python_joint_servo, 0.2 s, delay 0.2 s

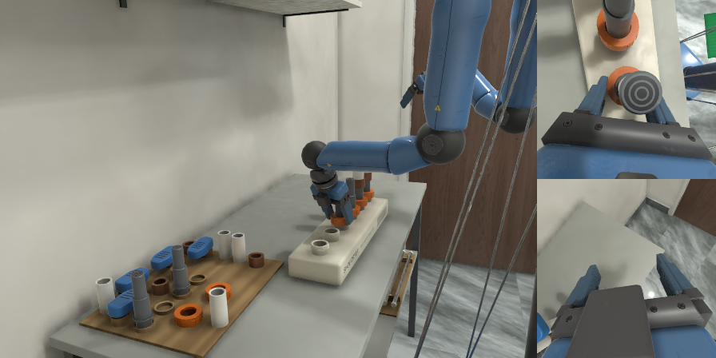R joints 24 -3 131 0 -83 0, 488 -397 370, 65 -29 -71, -40 -91 0, 94. L joints 7 -3 89 27 -88 84, 409 154 103, 1 -46 -89, -100 -4 1, 59. Torso joints 824. Base. Camera -314 1080 542, 71 -65 -27, -68 -73 -5
right.servo_j([0.421, -0.059, 2.285, 0.003, -1.441, -0.004])
right.gripper.move(0.094)
left.servo_j([0.124, -0.059, 1.547, 0.474, -1.541, 1.462])
left.gripper.move(0.059)
torso.move(0.824)
base.move(0.000, 0.000, 0.000)

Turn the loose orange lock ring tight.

right.servo_j([0.420, -0.060, 2.286, 0.003, -1.442, -0.004])
left.servo_j([-0.005, 0.191, 1.250, 0.291, -1.812, 0.684])
left.gripper.move(0.055)
